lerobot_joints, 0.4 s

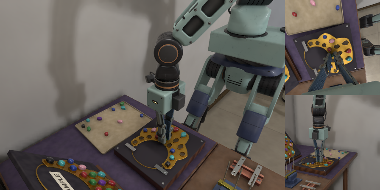R joints -32 59 -43 111 66 40 36, 477 -25 52, 0 0 -100, -100 0 0, 11. Torso joints 351. Base. Camera 843 246 494, -60 -59 -54, -69 72 -3
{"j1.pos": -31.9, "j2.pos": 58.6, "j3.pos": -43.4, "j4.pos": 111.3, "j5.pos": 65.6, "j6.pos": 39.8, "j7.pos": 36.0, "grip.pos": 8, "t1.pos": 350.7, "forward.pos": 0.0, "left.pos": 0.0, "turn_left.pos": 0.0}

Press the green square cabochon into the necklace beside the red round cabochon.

{"j1.pos": -32.0, "j2.pos": 58.3, "j3.pos": -43.7, "j4.pos": 111.3, "j5.pos": 65.2, "j6.pos": 40.0, "j7.pos": 36.2, "grip.pos": 15, "t1.pos": 351.3, "forward.pos": -0.2, "left.pos": 0.2, "turn_left.pos": 0.0}
